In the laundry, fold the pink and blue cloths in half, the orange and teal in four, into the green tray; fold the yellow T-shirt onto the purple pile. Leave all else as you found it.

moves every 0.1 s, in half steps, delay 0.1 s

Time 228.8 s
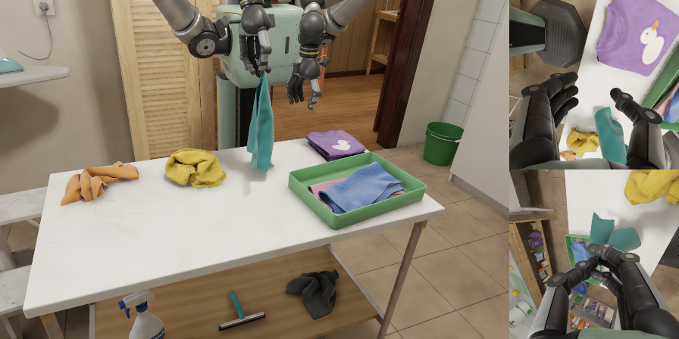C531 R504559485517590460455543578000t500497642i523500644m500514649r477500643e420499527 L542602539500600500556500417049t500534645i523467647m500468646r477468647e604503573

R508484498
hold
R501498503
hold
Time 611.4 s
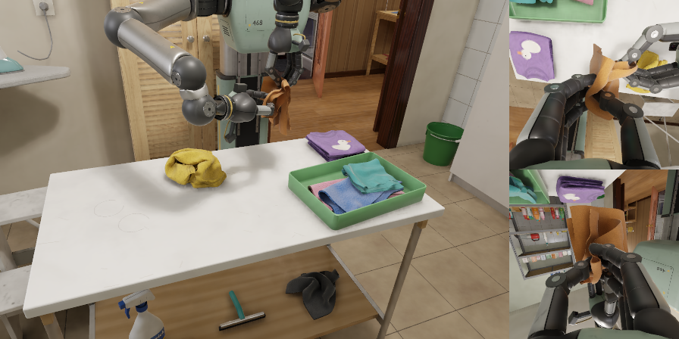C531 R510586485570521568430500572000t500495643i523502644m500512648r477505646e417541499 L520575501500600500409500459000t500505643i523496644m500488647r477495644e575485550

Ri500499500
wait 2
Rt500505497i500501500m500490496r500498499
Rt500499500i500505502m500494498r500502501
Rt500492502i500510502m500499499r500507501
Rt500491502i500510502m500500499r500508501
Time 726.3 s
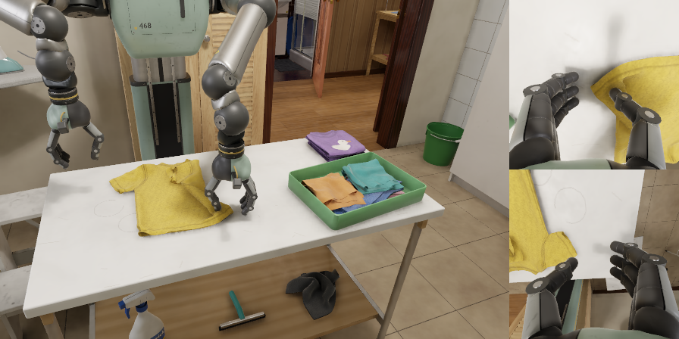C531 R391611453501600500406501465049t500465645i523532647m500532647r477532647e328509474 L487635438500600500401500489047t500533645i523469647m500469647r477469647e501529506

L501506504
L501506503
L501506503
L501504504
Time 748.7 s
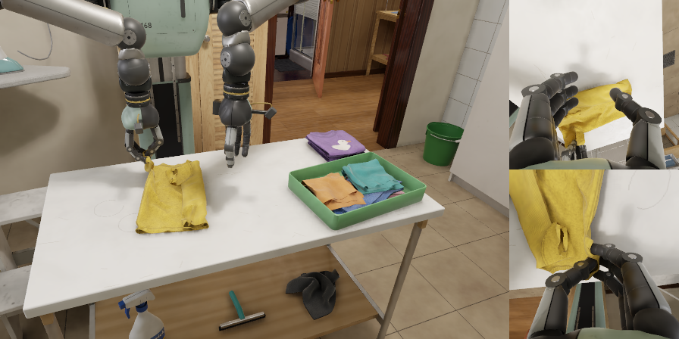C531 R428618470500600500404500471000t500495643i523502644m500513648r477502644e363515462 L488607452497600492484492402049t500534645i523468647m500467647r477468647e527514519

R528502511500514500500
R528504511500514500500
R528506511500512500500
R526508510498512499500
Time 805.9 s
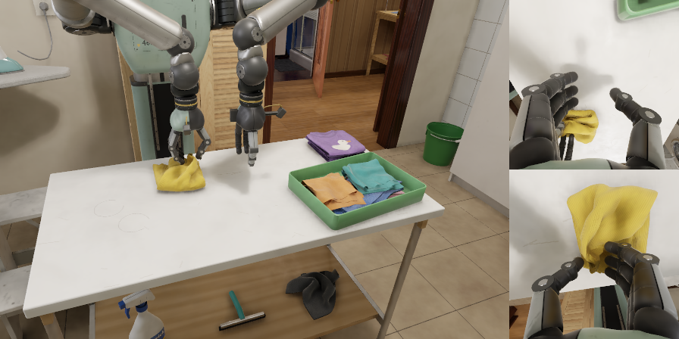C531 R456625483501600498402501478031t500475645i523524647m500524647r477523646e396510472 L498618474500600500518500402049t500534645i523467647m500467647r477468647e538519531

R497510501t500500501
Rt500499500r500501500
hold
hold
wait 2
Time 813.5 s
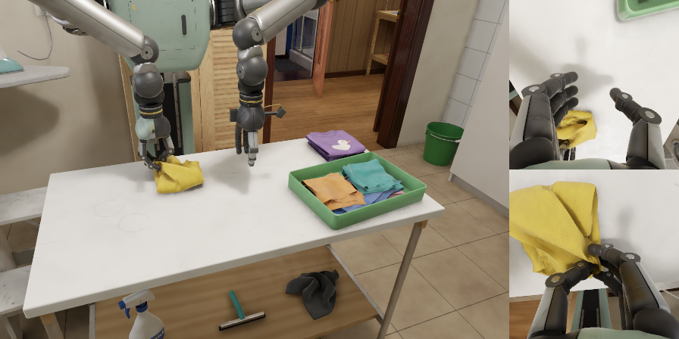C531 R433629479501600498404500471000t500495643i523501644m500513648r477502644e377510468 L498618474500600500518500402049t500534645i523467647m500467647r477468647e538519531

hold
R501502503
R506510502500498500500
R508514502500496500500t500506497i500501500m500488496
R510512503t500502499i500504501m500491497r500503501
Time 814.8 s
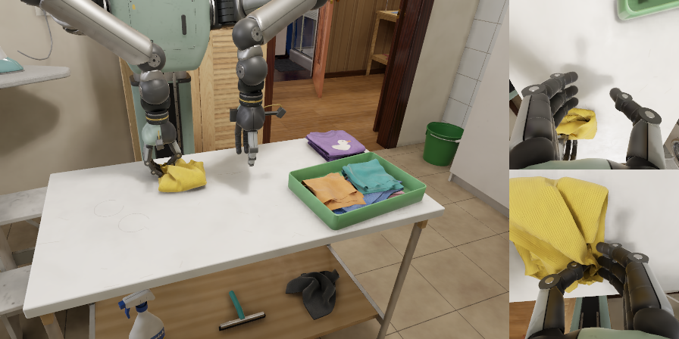C531 R437633479501600498405500468011t500484645i523513647m500513646r477513646e382513467 L498618475500600500518500402049t500534645i523467647m500467647r477468647e538519531

R503502503t500492501i500504500m500504500r500504500
R505504504t500492501
R505504504t500491501i500504500m500505500r500505500
R505502504t500491501r500503500
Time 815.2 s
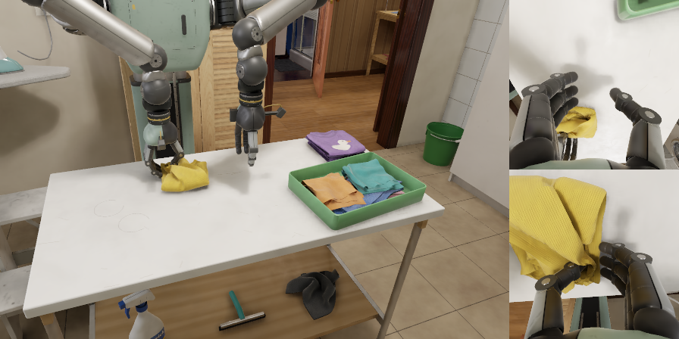C531 R438634479501600498405500468019t500480644i523516647m500516646r477516646e382514467 L498618475500600500518500402049t500534645i523467647m500467647r477468647e538519531

R505502506t500490501i500505500m500505500r500505500
R505502506t500491501i500503500m500503500r500503500
R505502504t500490501i500505500m500505500r500505500
R503502503i500503500m500503500r500503500
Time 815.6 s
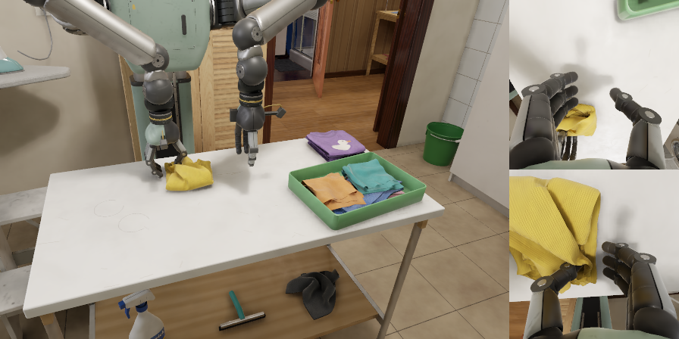C531 R439634480501600498405500467030t500473645i523521647m500521646r477521647e384514467 L498618475500600500518500402049t500534645i523467647m500467647r477468647e538519531

R503502503t500490501i500506500m500505500r500505500
R503502503i500503500m500503500
R505502504t500491500i500506500m500505500r500506500
R505502504i500503500m500503500r500503500
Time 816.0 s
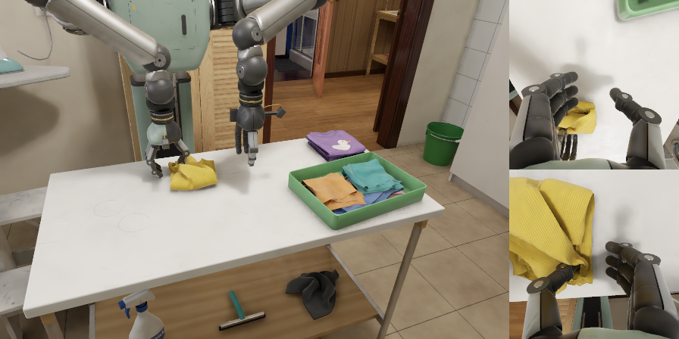C531 R440634480501600498405500468041t500467645i523526647m500526646r477526647e384514467 L498618475500600500518500402049t500534645i523467647m500467647r477468647e538519531

R503504503t500491500i500506500m500506500r500505500
R503502505t500494500i500503500m500504500
R503502505t500492500i500506500m500506500r500506500
R503502503t500491500i500506500m500506500r500507500
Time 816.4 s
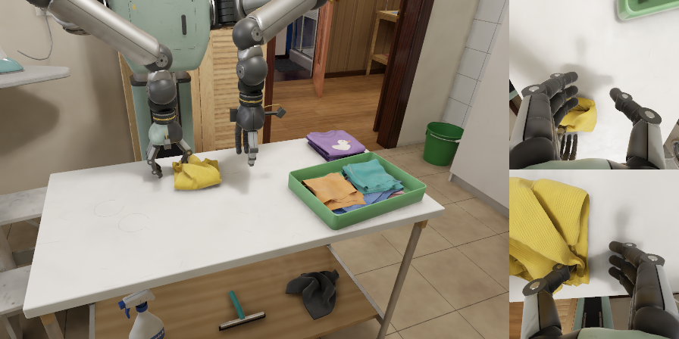C531 R441634481501600498405500468052t500461644i523531647m500531647r477531647e385514467 L498618475500600500518500402049t500534645i523467647m500467647r477468647e538519531

hold
Rr500503500
Rt500497501
Rt500499501m500501500
Rt500501501
Rt500498500
R496494507t500503500
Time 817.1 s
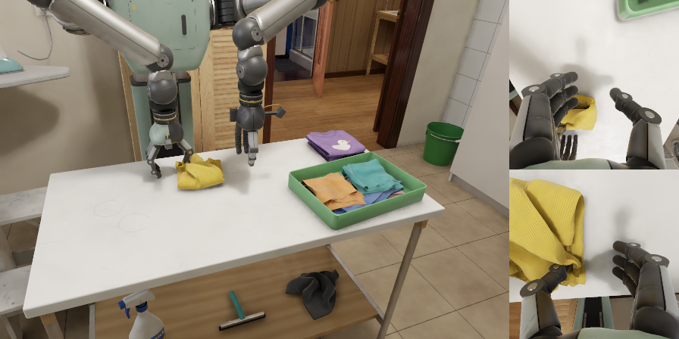C531 R441634481501600498405500468063t500456645i523536647m500536646r477536647e386514467 L498618475500600500518500402049t500534645i523467647m500467647r477468647e538519531

R492482512t500505500m500499500r500499500
R484466512501500498500i500498500m500498500r500498500
R473452504502500494500t500505500e450466505
R463450497503500490500t500505500i500496500m500496500r500496500e427468504
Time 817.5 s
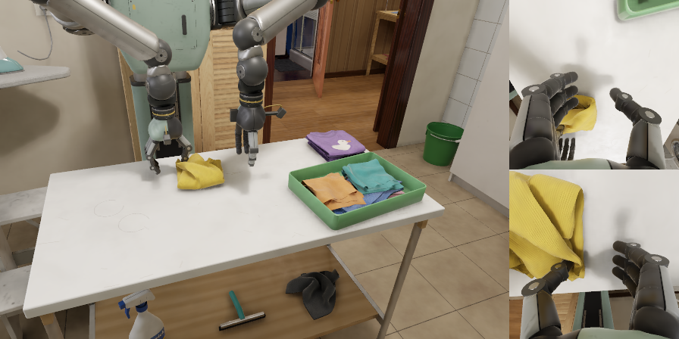C531 R440630482502600498405501468059t500459645i523536647m500536646r477536647e383512468 L498618474500600500518500402049t500534645i523467647m500467647r477468647e538519531

R459458491506500487500t500505500i500496500m500496500e410482501
R456466486507500483500t500505500i500495500m500495500r500495500e398492503
R455476482507500483500t500505500i500496500m500496500r500496500e392510503
R462484482505500485500t500505500i500496500m500496500r500496500e398524503
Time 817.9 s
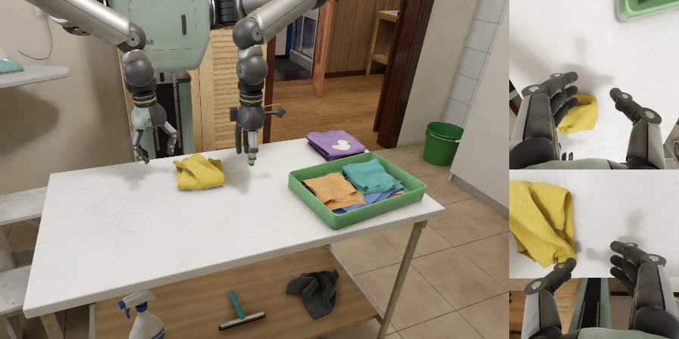C531 R432621480511599502406511468050t500464645i523532647m500532647r477532647e364506469 L498618475500600500518500402049t500534645i523467647m500467647r477468647e538519531

R469492484504500489500t500505500e422530502
R482496490502500492500t500504499i500497499r500498499e453524502
R494498498t500501500i500499500r500499500
Rt500501500
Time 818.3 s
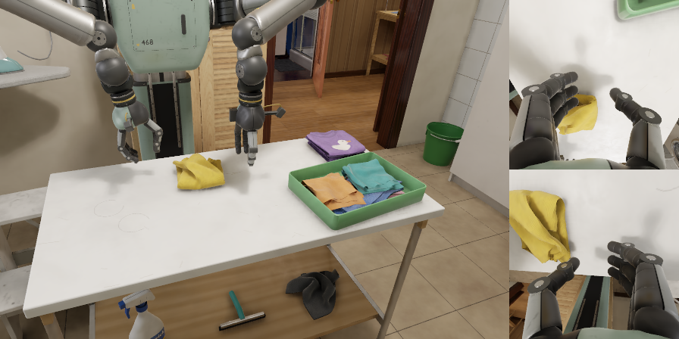C531 R425619477520598505407520468042t500468645i523528647m500529647r477529647e346511470 L498618474500600500518500402049t500534645i523467647m500467647r477468647e538519531

Rt500501500
hold
L489496501
L473492498
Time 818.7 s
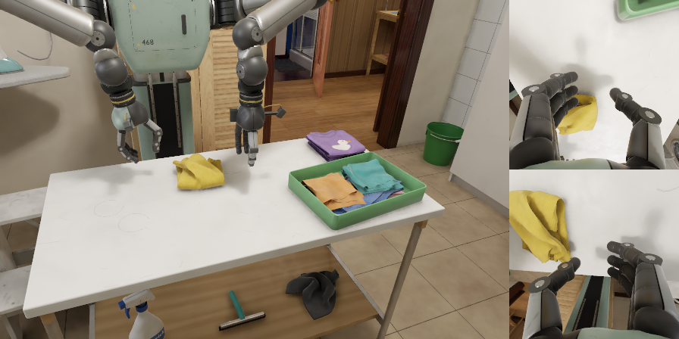C531 R425619477521598505408521468041t500470645i523528647m500528647r477528647e346511470 L498618474500600500518500402049t500534645i523467647m500467647r477468647e538519531

L452488493500498500500
L436490490500496500500
L428494488502498501500
L427502485504498501500
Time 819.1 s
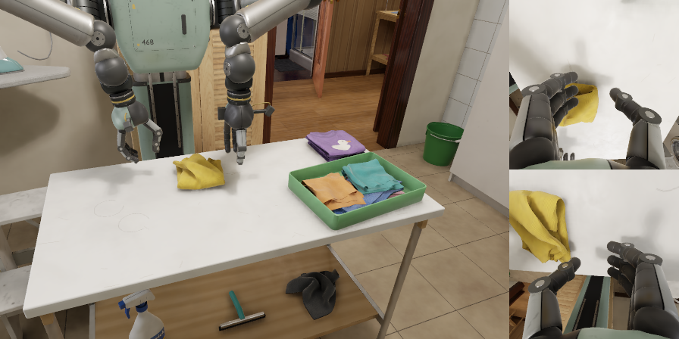C531 R425619477521598505408521468040t500470645i523528647m500528647r477528647e346511470 L488616473500600500520500402049t500534645i523467647m500467647r477468647e533518526

L428510483506498502500
L430520484508500502500
L440524485506500502500
L454520487504500501500
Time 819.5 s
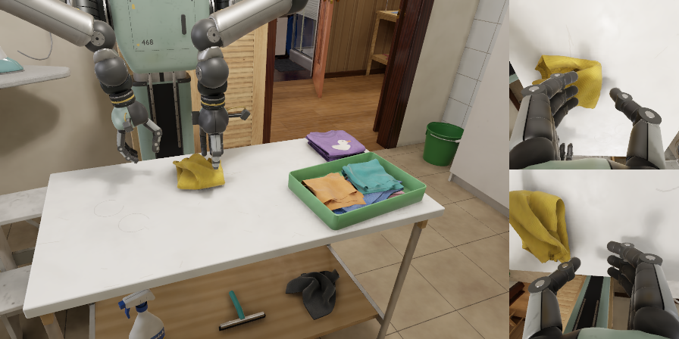C531 R425619477521598505408521468040t500470645i523528647m500528647r477528647e346511470 L473618469499600505521505402049t500534645i523467647m500467647r477468647e521521517

L475512494
L491504501
hold
R501498503 L501498503
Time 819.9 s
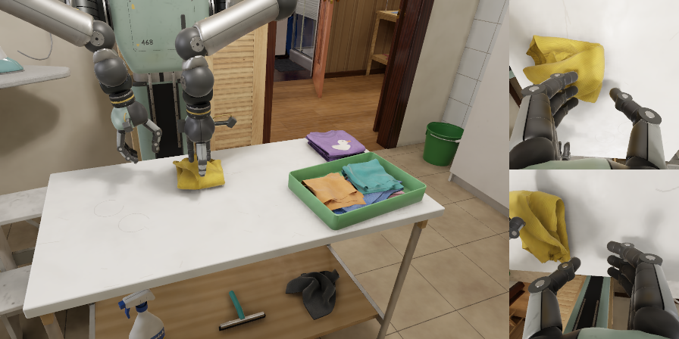C531 R425619477521598505408521468040t500470645i523528647m500528647r477528647e346511470 L466622467499600507521507402049t500534645i523467647m500467647r477468647e514524513

Li500501500m500501500
L500510500502500501500
L501524496t500499500r500501500e486512491
L502534494504500501500i500501500m500501500
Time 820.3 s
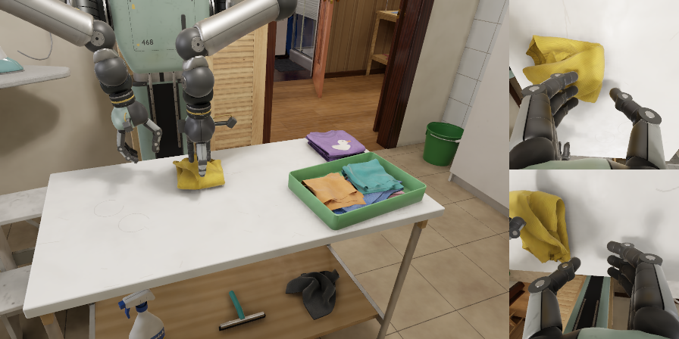C531 R425619477521598505408521468040t500470645i523528647m500528647r477528647e346511470 L466623467499600507521507402048t500534645i523468647m500468647r477468647e514524512

L501536496
L502536501502500501500
L501536503
L501526503
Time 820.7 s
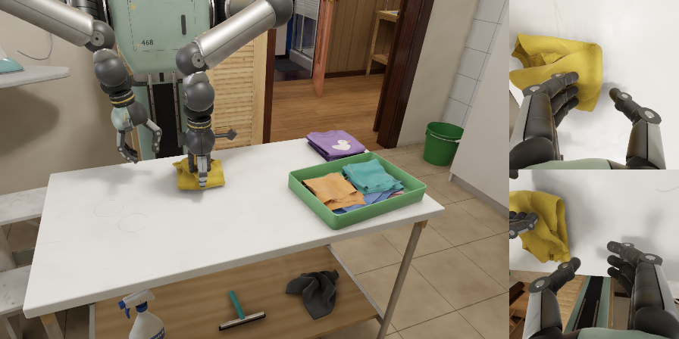C531 R425619477521598505408521468040t500470645i523528647m500528647r477528647e346511470 L466631465498600510521510403047t500533645i523469647m500468647r477469647e512529510

L501510503500500500500
hold
Lm500501500
hold
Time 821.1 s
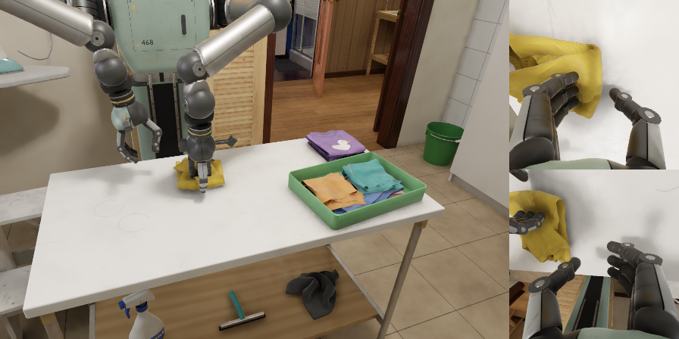C531 R425619477521598505408521468040t500470645i523528647m500528647r477528647e346511470 L466634465498599510520510403046t500533645i523469647m500469647r477469647e511531510

hold
hold
L503500503
hold
Lr500501500
Lr500501499
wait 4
L501502503
L501506503r500500501
L501508503
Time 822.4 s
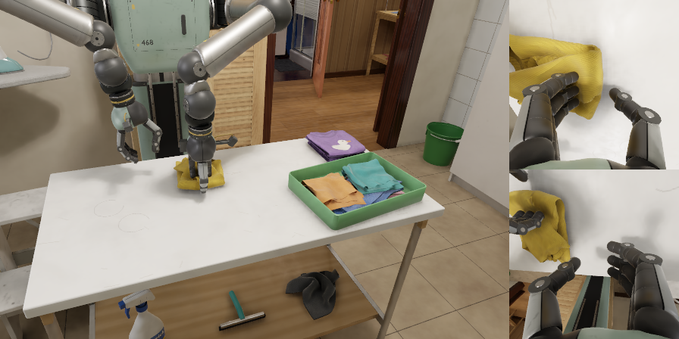C531 R425619477521598505408521468040t500470645i523528647m500528647r477528647e346511470 L466634466498599510520510403046t500533645i523469647m500469647r477469646e511531510

L501508503
hold
hold
hold
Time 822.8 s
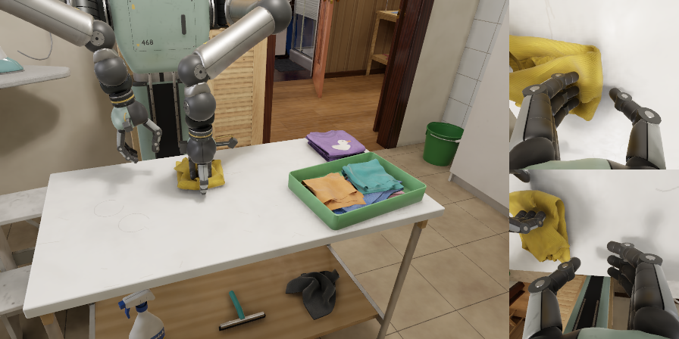C531 R425619477521598505408521468040t500470645i523528647m500528647r477528647e346511470 L466635466498599510520511403046t500533645i523469647m500469647r477469647e511532510

L501504503502500501500t500499500
L501504503504500501500t500498500i500502500m500502500r500502500
L501506504506502502500t500498499i500501500m500501500r500501500
L500504506506502500500t500494499i500503500m500503500r500503500
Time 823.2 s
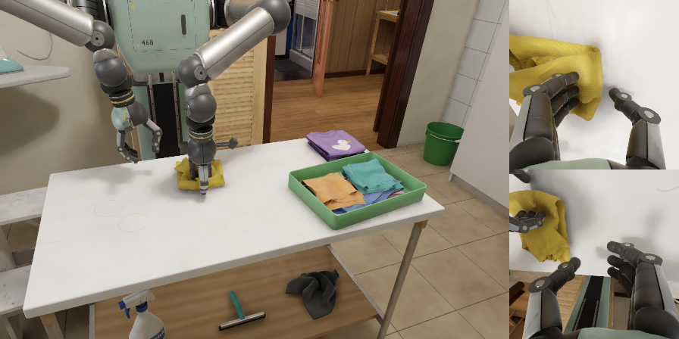C531 R425619477521598505408521468040t500470645i523528647m500528647r477528647e346512470 L466636466497599513520513403045t500532645i523469647m500470647r477470646e511532510

L498504506506500500500t500497500
L500504506506500502500i500501500m500501500r500501500
L499504508504500501500t500495499i500503500m500503500r500503500
L499502508504500501500t500497500
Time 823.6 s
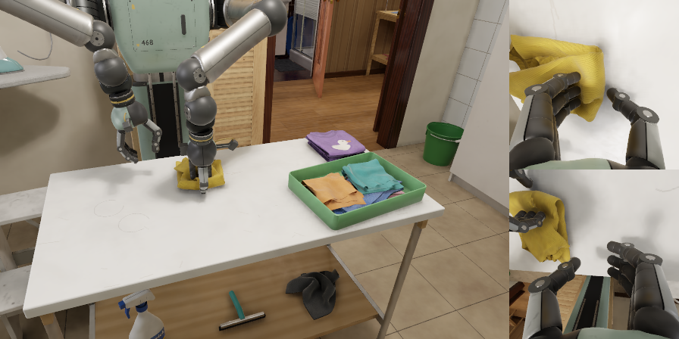C531 R425619477521598505408521468040t500470645i523528647m500528647r477528647e346512470 L466636466496598518520519404039t500529645i523472646m500472646r477472646e508533509

L499502508t500496500i500505500m500504500r500504500
L499502508502500501500t500496500i500504500m500504500r500504500
L499502508502500501500i500504500m500504500
L499502508502500501500t500496500i500504500m500504500r500503500
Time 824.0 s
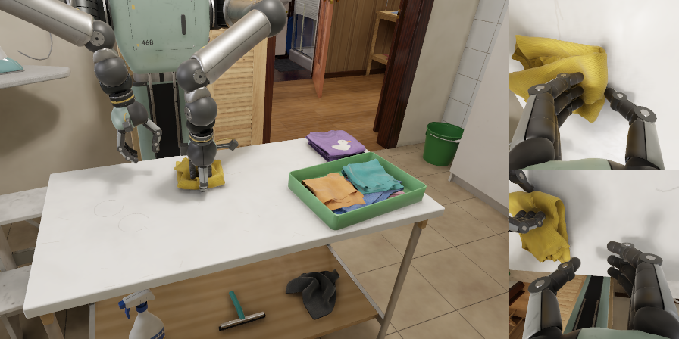C531 R425619477521598505408521468040t500470645i523528647m500528647r477528647e346511470 L466636467495598521520521404030t500524645i523477646m500476646r477477646e508533508

L499502508i500504501m500504501r500503501
L498502508t500496501i500504501r500503501
L498502508t500496500i500504500m500504500r500503500
L499502508498502499500t500495500i500505499m500505500r500504500
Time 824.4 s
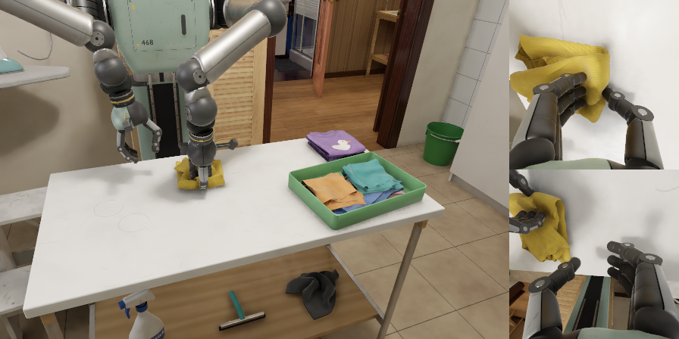C531 R425619477521598505408521468040t500470645i523528647m500528647r477528647e346511470 L466636468495597522520522405023t500521645i523481647m500481646r477481646e508534508

L499502508i500504500r500504501
L499502508498500499500t500496500i500505500m500504500r500503501
L500502506t500496500m500504500r500504501
L500502506498500499500t500495498i500502499m500502499r500501499
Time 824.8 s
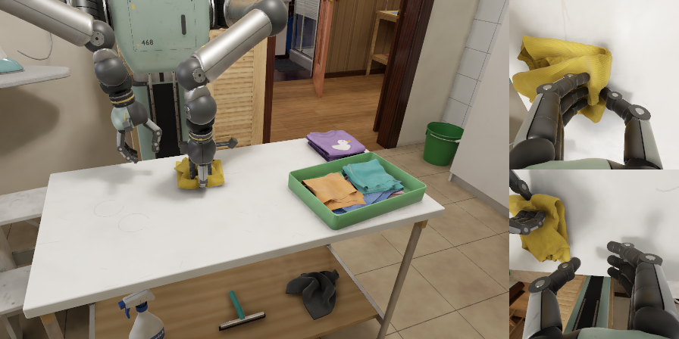C531 R425619477521598505408521468040t500470645i523528647m500528647r477528647e346512470 L465635469495598521520521404015t500517645i523485647m500485646r477485646e509533509

L499502508t500490496i500504498m500505498r500504498
L499502508498500499500t500486495i500507498m500507498r500506498
L499500508496500499500t500489496
Li500504499
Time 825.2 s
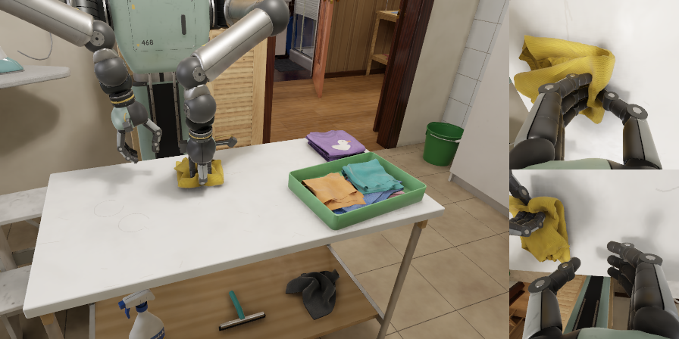C531 R425619477521598505408521468040t500470645i523528647m500528647r477528647e346512470 L465635470496598520520520404004t500510643i523489645m500488645r477488645e510533509

L500500506t500493497i500503499m500506499r500504499
Li500503499
hold
Lt500492497
Li500503499
hold
Lm500506498r500503499
hold
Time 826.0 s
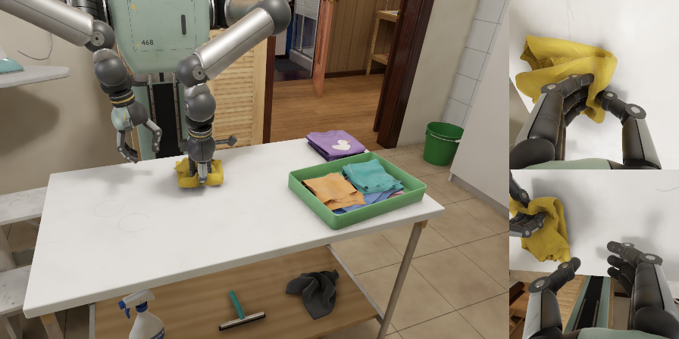C531 R425619477521598505408521468040t500470645i523528647m500528647r477528647e346511470 L465635471496598519520519404003t500509643i523492645m500488646r477490645e511533510

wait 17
L500494506496500499500
L499484510492500499500
L500472513488500498500r500503499
L500464515484500497500
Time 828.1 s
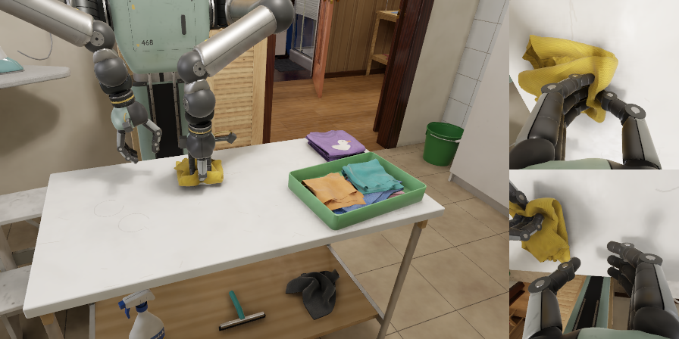C531 R425619477521598505408521468040t500470645i523528647m500528647r477528647e346512470 L465633472496599515520516403003t500509643i523492645m500488646r477491645e513531511

L498462518482500496500
L496464518484500497500
L497472516489500496500m500507498
L498478512492500498500
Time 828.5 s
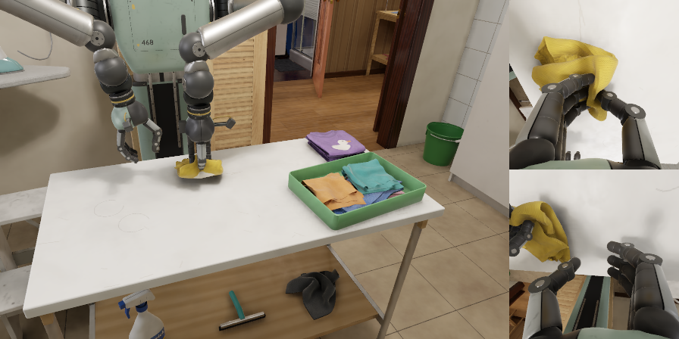C531 R425619477521598505408521468040t500470645i523528647m500528647r477528647e346511470 L464625475499600503521503402003t500509643i523492645m500488646r477491645e519526514

Lt500492496
L501496503498500499500
L499498502
hold
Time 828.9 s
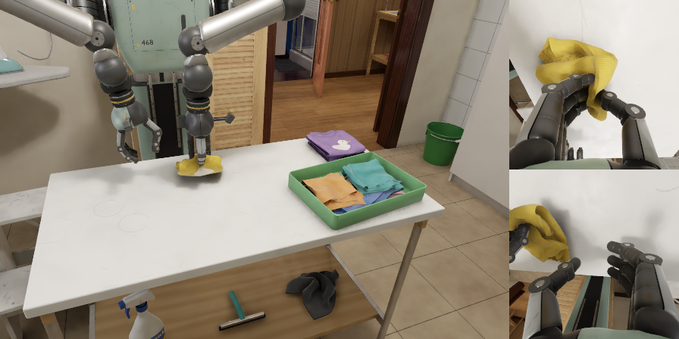C531 R425619477521598505408521468040t500470645i523528647m500528647r477528647e346512470 L464623476500600500521500402003t500508643i523492645m500488646r477491645e520524516

hold
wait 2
L499488508e497490501
L500476513e500478506
L498462518r500502500e501464511
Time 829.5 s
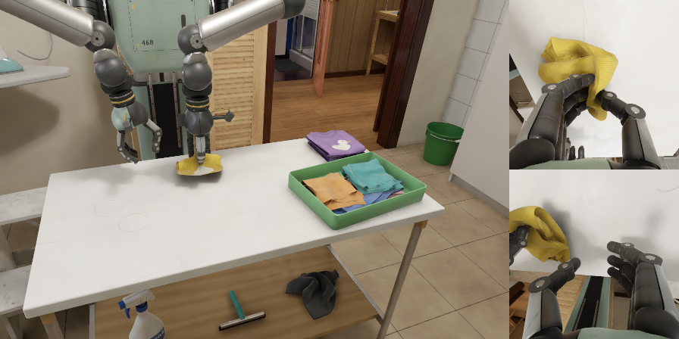C531 R425619477521598505408521468040t500470645i523528647m500528647r477528647e346511470 L464622476500600500520500402003t500508643i523492645m500488646r477491645e520523516

L497452524e500452515
L496448526e503454518
L495448528i500503499r500502499
L498448527
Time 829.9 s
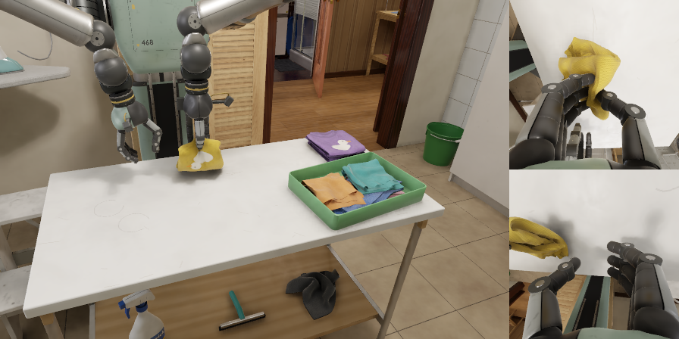C531 R425619477521598505408521468040t500470645i523528647m500528647r477528647e346512470 L463613480500600500521500402003t500508643i523492645m500488646r477492645e521514519

L499450523500498500500r500502499e502460520
L503458518500496500500e498456520
L505470512502496501500e499468516
L502482507502496501500
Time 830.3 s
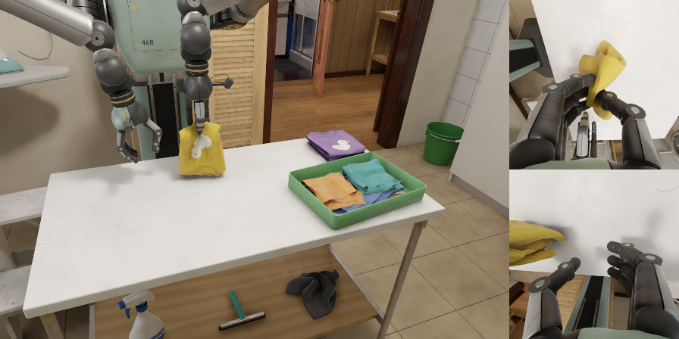C531 R425619477521598505408521468040t500470645i523528647m500528647r477528647e346511470 L464602485500600500523500403003t500508643i523493644m500488646r477492645e522505524

L501494503500498500500
hold
hold
hold
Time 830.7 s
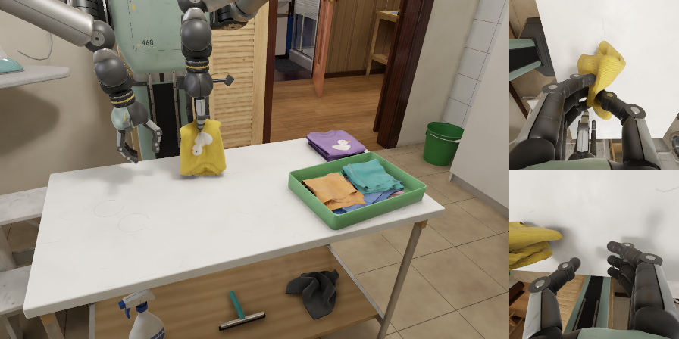C531 R425619477521598505408521468040t500470645i523528647m500528647r477528647e346512470 L464601485500600500524500403003t500508643i523493644m500488646r477492645e522503525

hold
hold
L499496502
R499488502e504492499 L499488502e501492498
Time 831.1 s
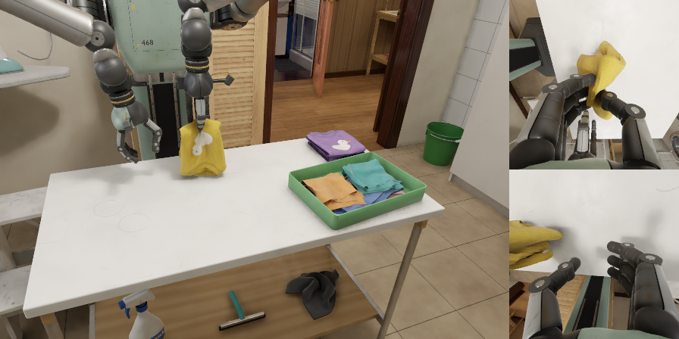C531 R425619477521598505408521468040t500470645i523528647m500528647r477528647e346512470 L464601486500600500524500403003t500508643i523493644m500488646r477492645e522503525

R499472502e504474499 L501474503e501478498
R501458503e503462499 L501458504e500462500
R501448504e502456501 L501448504e499456502
R501448504e500456500 L499448502e499456502
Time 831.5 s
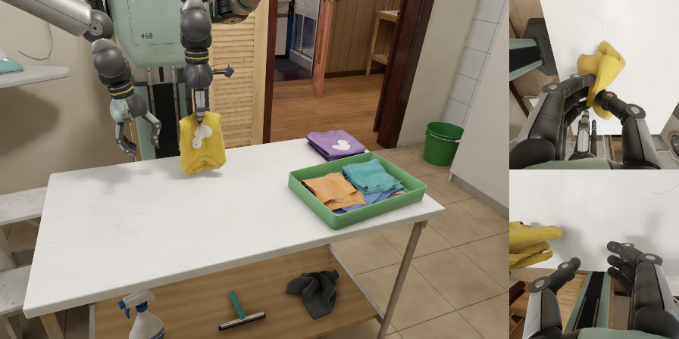C531 R425612477521598505408521468040t500470645i523528647m500528647r477528647e346506470 L464594486500600500524500403003t500508643i523493644m500488646r477492645e522498525

R499454502e503458499 L499454502e498458499
R499460502e505462497 L499460502e499462497
R499470502e506468495 L501470503e499468496
R501484503e506482494 L501484503e499482496
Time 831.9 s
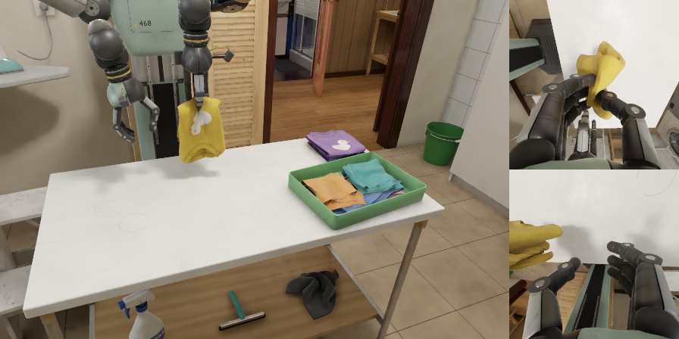C531 R425602477521598505408521468040t500470645i523528647m500528647r477528647e345496470 L464584485500600500524500403003t500508643i523493644m500488646r477492645e522488525

hold
hold
hold
hold
